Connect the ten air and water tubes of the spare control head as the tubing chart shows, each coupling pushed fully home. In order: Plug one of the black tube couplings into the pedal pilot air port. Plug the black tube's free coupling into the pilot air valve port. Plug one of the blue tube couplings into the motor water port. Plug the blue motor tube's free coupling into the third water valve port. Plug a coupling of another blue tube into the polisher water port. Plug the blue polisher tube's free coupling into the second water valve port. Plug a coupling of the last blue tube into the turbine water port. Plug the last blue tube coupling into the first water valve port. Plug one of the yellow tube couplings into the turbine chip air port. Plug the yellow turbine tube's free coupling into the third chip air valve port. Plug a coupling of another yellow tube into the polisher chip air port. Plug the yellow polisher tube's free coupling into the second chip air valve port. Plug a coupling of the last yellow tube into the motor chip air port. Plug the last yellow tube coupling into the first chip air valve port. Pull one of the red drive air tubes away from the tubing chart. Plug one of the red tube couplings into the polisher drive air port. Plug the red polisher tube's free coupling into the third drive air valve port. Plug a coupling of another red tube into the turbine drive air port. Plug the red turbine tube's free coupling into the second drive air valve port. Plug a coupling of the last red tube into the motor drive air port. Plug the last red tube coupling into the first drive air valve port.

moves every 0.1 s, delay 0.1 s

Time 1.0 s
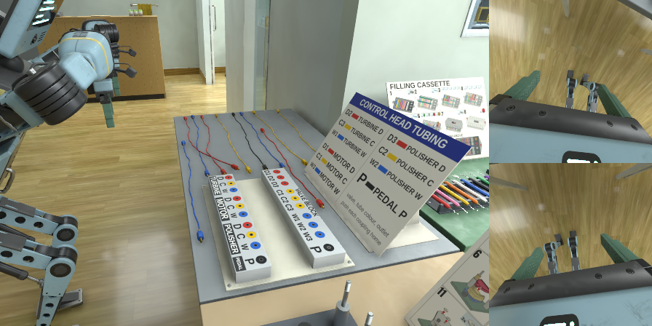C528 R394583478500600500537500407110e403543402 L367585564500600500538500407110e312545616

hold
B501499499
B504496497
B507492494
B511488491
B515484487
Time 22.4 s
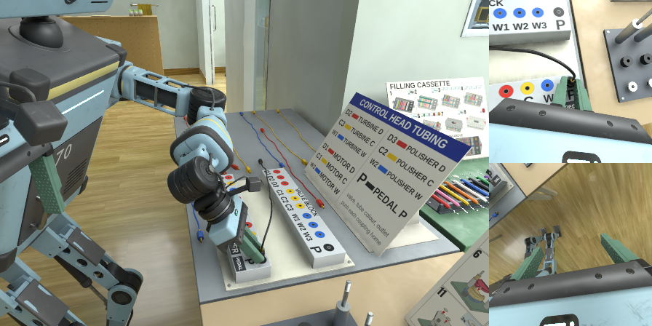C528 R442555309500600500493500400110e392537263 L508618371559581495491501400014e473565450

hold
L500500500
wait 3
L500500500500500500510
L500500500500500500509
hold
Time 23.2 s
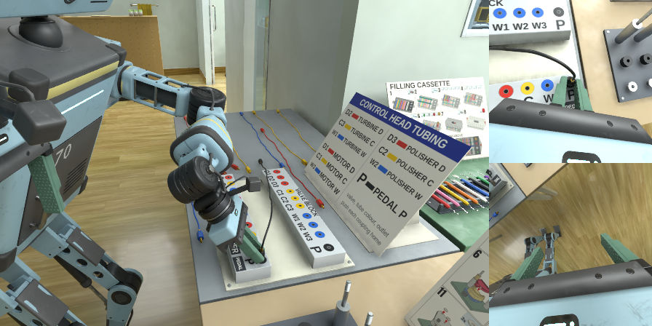C528 R442555309500600500493500400110e392537263 L508618371559581495491500400023e473565450

hold
L497496500
L491487501
L486477503500502501500
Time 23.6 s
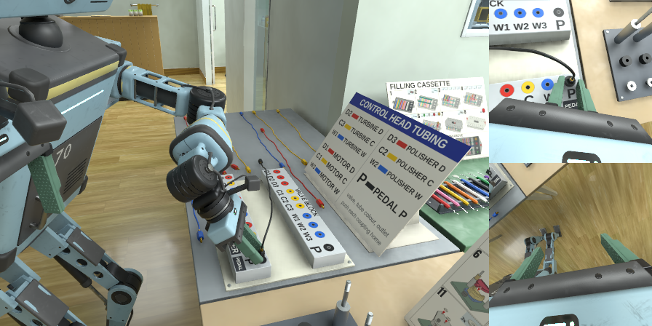C528 R442555309500600500493500400110e392537263 L507617371559581495491500400023e473565450

L484468507500505505500
L487463516502509509500e508479523
L496464531503512514500e509477537
L503471544504516517500
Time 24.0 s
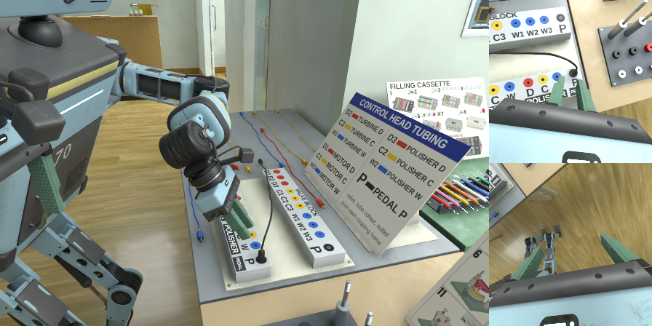C528 R442555309500600500493500400110e392537263 L501603376551586491481501402023e475559456

L506484554505518519500
L507494559507519520500
L507500559509519520500
L507503558511520520500
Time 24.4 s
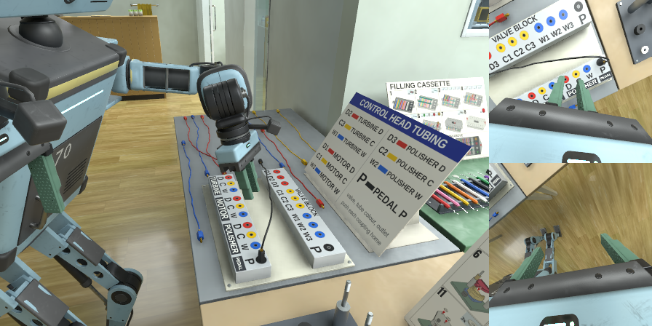C528 R442555309500600500493500400110e392537263 L504597399523597489456500410023e477554477

L507504558512520519500e497493524
L507503558513520518500
L507503557515520517500e498489511
L507504557516520516500e499479506
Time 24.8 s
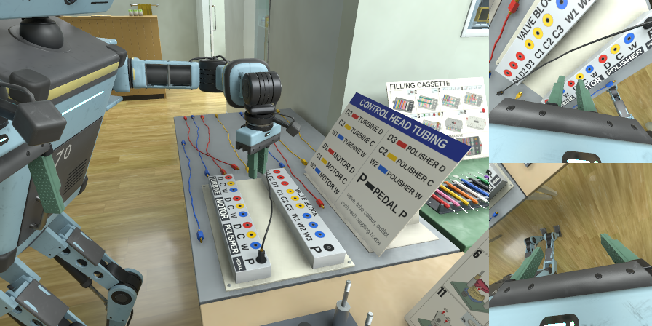C528 R442555309500600500493500400110e392537263 L507598423496600504431500427023e476552489

L507503556517520514500e500471502
L507504557518520513500e499471501
L506506558519520511500e499473499
L506510559519519510500e498479500
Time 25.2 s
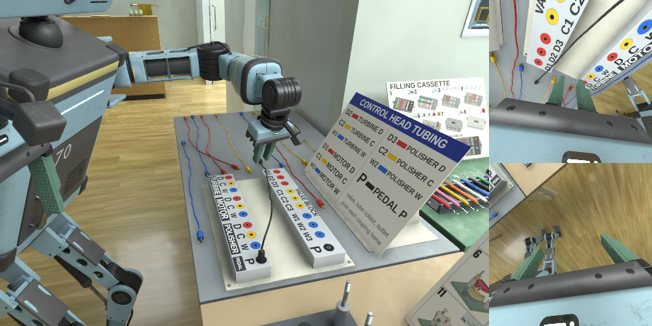C528 R442555309500600500493500400110e392537263 L511600448481593533413500451023e475542491

L506516558519518508500e499493502
L505523554518518506500e500506505
L502529546516516505500e500513506
L501530536513512503500e500514504
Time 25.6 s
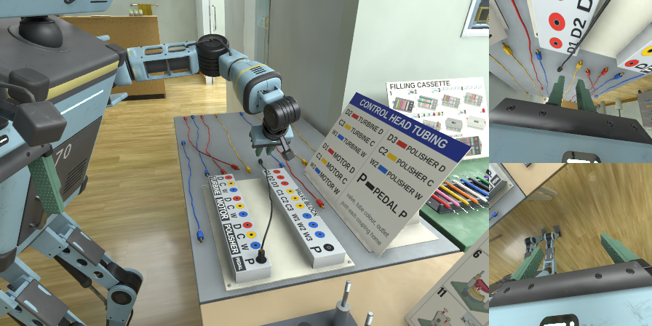C528 R442555309500600500493500400110e392537263 L513608471485578561403500475023e474538493

L500528526508508501500
L500520517504504500500
L500510508502502500500
hold
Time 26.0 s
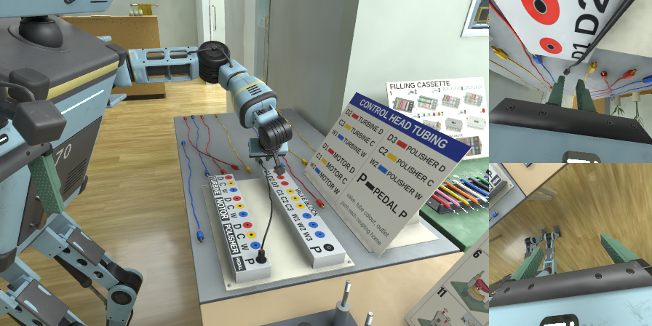C528 R442555309500600500493500400110e392537263 L513618482489571570401500485023e474543495

hold
hold
L500505511500502500500
L499510524499504500500
L498517533499506500500
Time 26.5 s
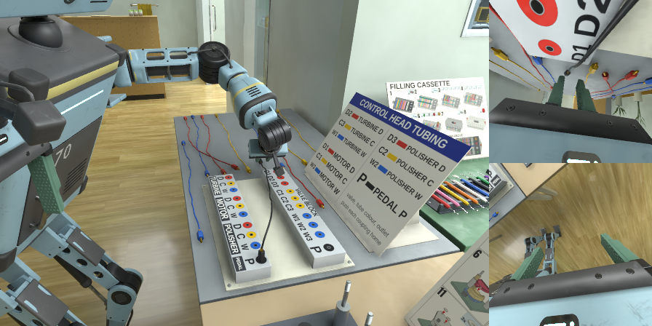C528 R442555309500600500493500400110e392537263 L513619483491570570401500487023e474544496

L498520532499507500500
L498518523500505500500
L499513511e499503503
L500509503
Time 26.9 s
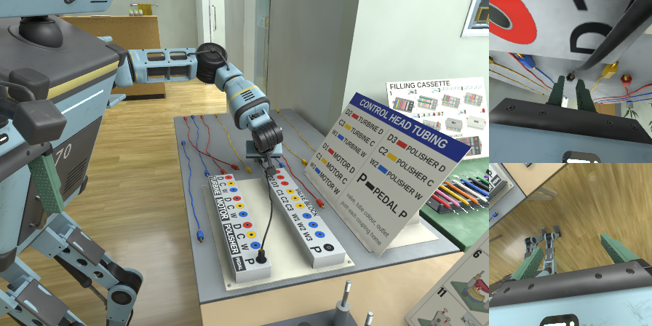C528 R442555309500600500493500400110e392537263 L513626496496571570400500495023e471546505

L500507501
hold
L500503500
hold
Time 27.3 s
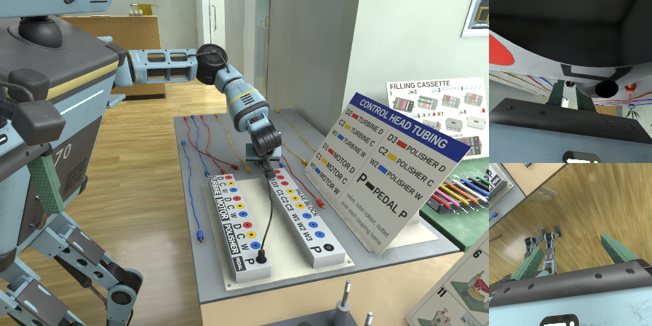C528 R442555309500600500493500400110e392537263 L513629496497571571400500495023e471547504

hold
L500503501499500500477
hold
hold
hold
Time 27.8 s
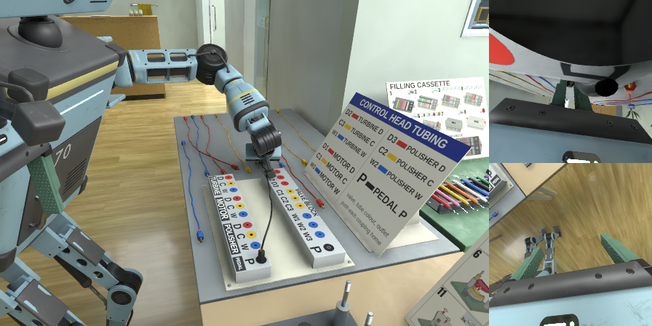C528 R442555309500600500493500400110e392537263 L513629496497571570400501495015e471547504

L501497500
L502486499499500500500
L505472495495500500500
L507463491489499500500
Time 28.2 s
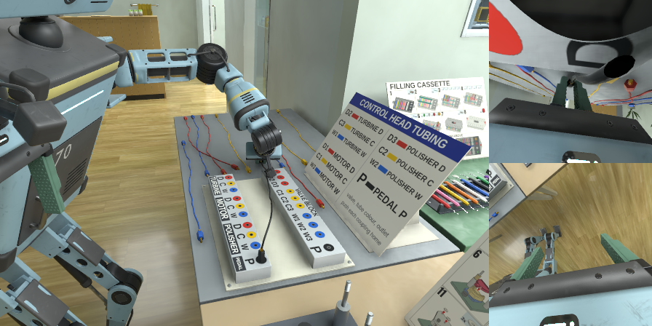C528 R442555309500600500493500400110e392537263 L513627496497571570400500495014e471546505

L515459483483498499500
L524460473478497499500
L532467464476497498500e502486493
L538477458475497498500
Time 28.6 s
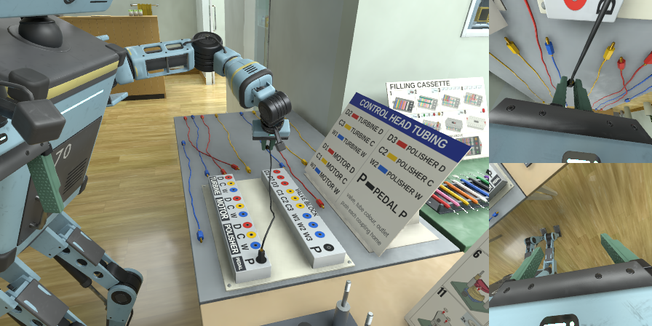C528 R442555309500600500493500400110e392537263 L519610489496586551400500493014e468538510

L539486454474498497500
L538492450474497497500
L535494447475497496500
L531496445476497496500
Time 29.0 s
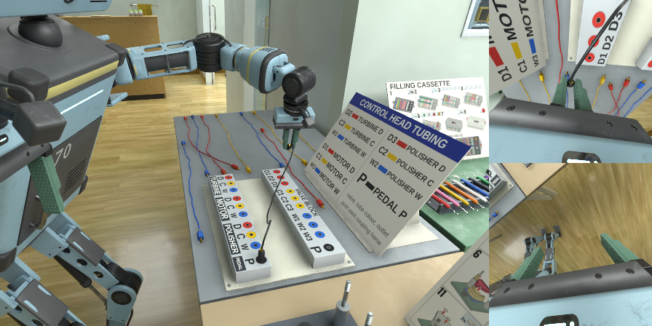C528 R442555309500600500493500400110e392537263 L535602469498599516401499489014e472538501

L526497442477497496500e510511471
L522499439478496496500e509510470
L518500437480496496500
L516501435482497496500
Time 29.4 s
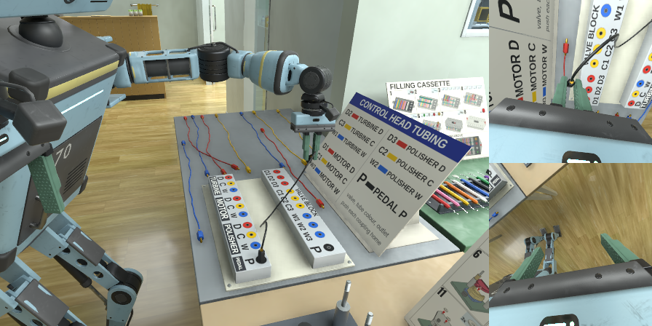C528 R442555309500600500493500400110e392537263 L547600445503598482401500484014e476543488

L514502435484497497500
L513502435486497497500
L510501445489497497500
L505500462493498498500
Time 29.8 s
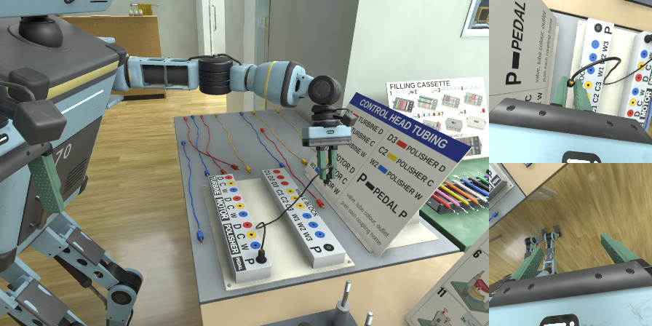C528 R442555309500600500493500400110e392537263 L553600418508591459402500480014e478549471

L502500477497499499500
L501500481498499499500
L501500481498499499500
L502500481497499500500
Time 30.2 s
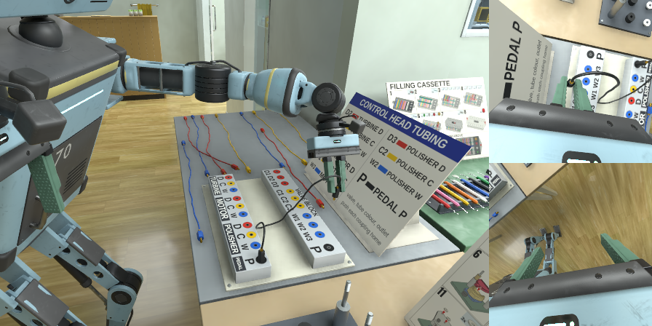C528 R442555309500600500493500400110e392537263 L554600405511587453402500478014e477550460

L501499481497499500500e491498458
L499499481498499499500e494499474
L496498482499499499500e503500506
L494498483498500499500
